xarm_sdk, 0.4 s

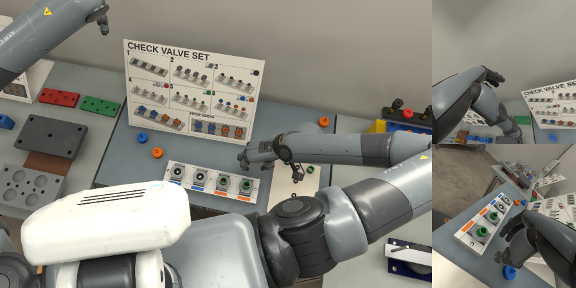R 357 -265 77, 0 0 -100, 36 93 0, 33, tips 17 22 123, 26 71 125, 6 71 125, -13 41 66. L 625 47 506, 0 0 -100, -100 0 0, 96, tips 17 13 122, 29 -106 123, 6 -107 125, -18 -107 121. Camera 24 -73 1032, 41 -9 -91, -21 -98 0
right.set_servo_cartesian([356.8, -265.1, 76.9, -180.0, -0.2, 158.7])
right.set_gripper_position(292)
right.move_thumb(16.7, 21.8, 123.4)
right.move_index(25.7, 71.4, 124.7)
right.move_middle(5.6, 71.2, 125.2)
right.move_ring(-13.2, 40.6, 65.9)
left.set_servo_cartesian([624.5, 47.1, 506.1, -180.0, 0.0, -90.0])
left.set_gripper_position(850)
left.move_thumb(16.9, 12.6, 122.0)
left.move_index(29.1, -106.0, 123.5)
left.move_middle(5.6, -106.9, 124.6)
left.move_ring(-18.0, -107.0, 121.0)

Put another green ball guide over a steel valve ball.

right.set_servo_cartesian([368.0, -349.3, 58.1, -179.9, -0.2, 161.4])
right.set_gripper_position(296)
right.move_thumb(16.8, 21.7, 123.5)
right.move_index(25.4, 71.9, 124.7)
right.move_middle(5.6, 71.3, 125.1)
right.move_ring(-13.3, 40.6, 66.5)
left.set_servo_cartesian([624.5, 47.2, 506.1, -180.0, 0.0, -90.0])
